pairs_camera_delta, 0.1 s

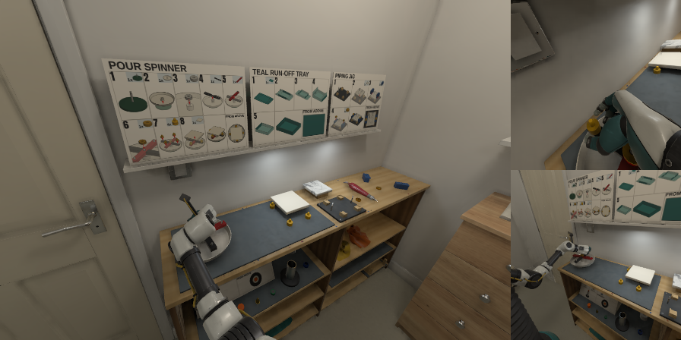R -248 191 766, -68 35 65, 54 -37 76, 25, tips 14 19 124, 15 74 126, 6 44 71, -10 41 61, -21 39 56. Base. Head -38 24. Camera 618, 2 -90 -44

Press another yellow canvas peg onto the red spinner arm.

position x=+8 y=-6 z=-8 grip=+1 thumb thumb_x=+0 thumb_y=+0 thumb_z=+0 index index_x=+0 index_y=+0 index_z=+0 middle middle_x=+0 middle_y=+0 middle_z=+3 ring ring_x=-1 ring_y=+0 ring_z=+4 little little_x=+0 little_y=+0 little_z=+3 | base forward=+0 left=+0 turn_left=+0.0
